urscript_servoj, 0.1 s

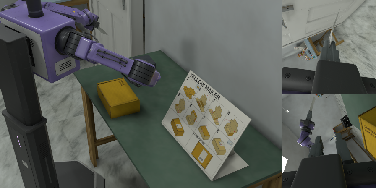R joints 54 78 88 109 17 -45 -12, 441 -181 175, 30 94 -18, -32 -8 -94, 30. L joints 80 50 85 110 -123 -104 22, 606 256 232, 70 40 -58, -64 1 -77, 0. Torso joints 789. Base. Camera -739 -1300 1091, 62 55 -56, 66 -75 -1
servoj([0.9342, 1.3667, 1.5369, 1.9111, 0.2923, -0.7789, -0.2112]) # right
rq_move(174) # right
servoj([1.3944, 0.8644, 1.4888, 1.9221, -2.1393, -1.8113, 0.3761]) # left
rq_move(255) # left
set_torso([0.789])
set_base([0.000, 0.000, 0.0000])

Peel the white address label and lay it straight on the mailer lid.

servoj([0.9340, 1.3709, 1.5368, 1.9125, 0.2939, -0.7812, -0.2118]) # right
servoj([1.3946, 0.8634, 1.4889, 1.9242, -2.1372, -1.8165, 0.3796]) # left
set_base([0.011, 0.000, 0.0777])
